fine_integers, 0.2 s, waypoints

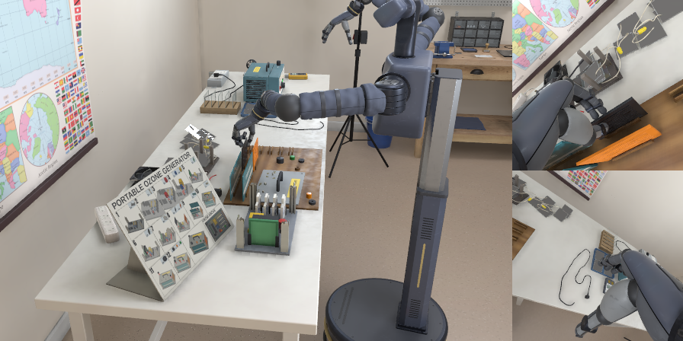R 362 -411 441, 0 0 -100, 100 0 0, 96, tips 15 -12 123, 21 106 124, 4 106 125, -13 107 122, -28 104 102. L 631 77 106, 0 0 -100, -98 -18 0, 12, tips 15 -33 125, 24 -61 126, 6 -61 125, -10 -40 66, -21 -39 60. Base. Camera -45 1950 909, 29 -86 -42, -95 -32 0
36152,-41079,44132,-22210,-22210,-5,9600,1493,-1205,12306,2112,10565,12424,394,10633,12532,-1255,10668,12163,-2816,10436,10223,63102,7656,10576,-24133,20114,-21,1242,1491,-3333,12461,2422,-6093,12555,620,-6057,12531,-979,-4001,6613,-2104,-3948,5950,0,0,0

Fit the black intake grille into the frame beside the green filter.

36146,-41074,44121,-22209,-22213,-3,9600,1492,-1200,12307,2112,10562,12425,393,10631,12533,-1256,10666,12164,-2816,10434,10224,63095,7655,10571,-24133,20114,-19,210,1491,-3933,12461,2322,-5493,12555,620,-5557,12531,-984,-3993,6576,-2153,-3934,5897,1,5,2
